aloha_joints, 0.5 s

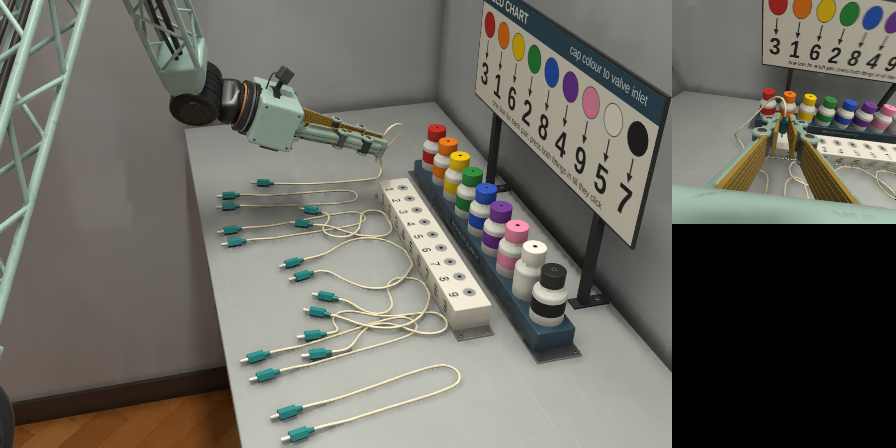R joints 27 43 109 -102 58 -30, 684 -643 984, -1 -92 -39, -100 1 0, 14. Torso joints 37. Base. Camera -559 -277 1630, 82 -19 -54, -24 -97 -1
[0.467, 0.750, 1.902, -1.780, 1.005, -0.522, 0.08, 0.037, 0.000, 0.000, 0.000]

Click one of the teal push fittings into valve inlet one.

[0.501, 0.902, 1.948, -2.016, 1.301, -0.264, 0.00, 0.037, 0.000, 0.000, 0.000]
